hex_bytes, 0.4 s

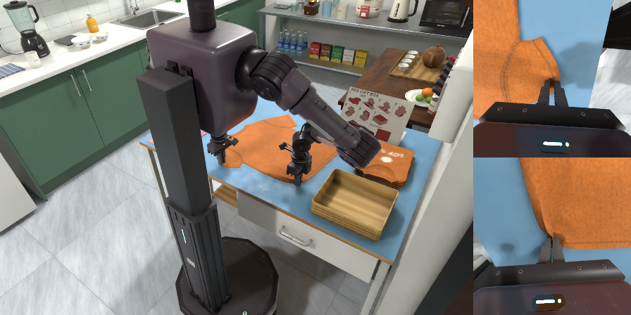R 197 924 949, 0 100 1, 67 0 74, 3. L -125 924 1109, 0 100 0, -67 0 -74, 9. Base. Camera 1739, -4 63 77, 100 6 0

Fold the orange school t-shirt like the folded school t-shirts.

80483C7FD8067EE7FFF488047CE80D8017ED806FFF800800800
